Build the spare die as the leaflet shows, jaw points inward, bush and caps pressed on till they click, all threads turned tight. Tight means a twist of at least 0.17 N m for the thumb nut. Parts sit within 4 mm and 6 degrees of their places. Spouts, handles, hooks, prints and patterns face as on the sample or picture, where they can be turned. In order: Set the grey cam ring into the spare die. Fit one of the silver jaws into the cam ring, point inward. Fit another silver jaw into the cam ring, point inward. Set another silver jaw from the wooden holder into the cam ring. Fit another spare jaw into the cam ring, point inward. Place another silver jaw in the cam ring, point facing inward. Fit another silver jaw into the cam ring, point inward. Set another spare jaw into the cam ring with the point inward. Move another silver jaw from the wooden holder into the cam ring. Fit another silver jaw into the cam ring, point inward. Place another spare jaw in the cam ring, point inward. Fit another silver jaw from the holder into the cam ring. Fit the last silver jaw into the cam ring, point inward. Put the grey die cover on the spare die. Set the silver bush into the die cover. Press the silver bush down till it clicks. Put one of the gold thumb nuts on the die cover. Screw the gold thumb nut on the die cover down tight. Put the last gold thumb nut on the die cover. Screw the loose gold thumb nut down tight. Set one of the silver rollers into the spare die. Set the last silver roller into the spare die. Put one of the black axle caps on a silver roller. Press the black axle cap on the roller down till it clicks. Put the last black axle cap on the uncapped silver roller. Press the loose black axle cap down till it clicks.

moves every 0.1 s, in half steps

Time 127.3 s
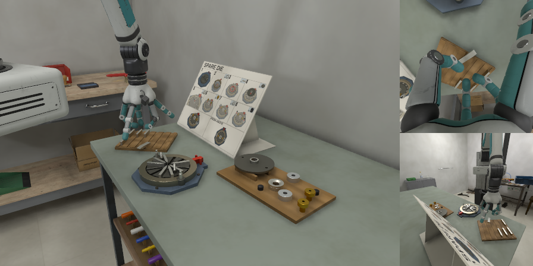C522 R448589484500600500416500554025t500479632i612463629m512517633r488517633l387463629e430441430

Rt500501500
Rr500500499
hold
R502506498m500500499
R502524498
R502538496
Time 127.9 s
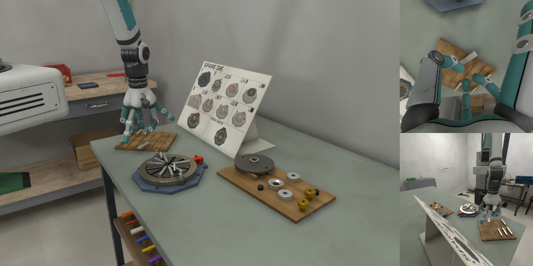C522 R448592484500600500416500554025t500480632i612463629m512516632r488516632l387463629e430443431

R500544496
R500538496
R500520498
hold
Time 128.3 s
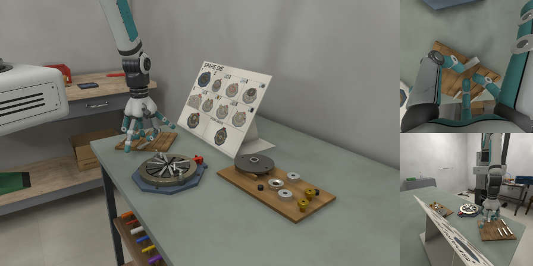C522 R448599484500600500416500554025t500480632i612463629m512516632r488516632l387463629e432448435

hold
R500516498
R502532500
R502532500500498502500
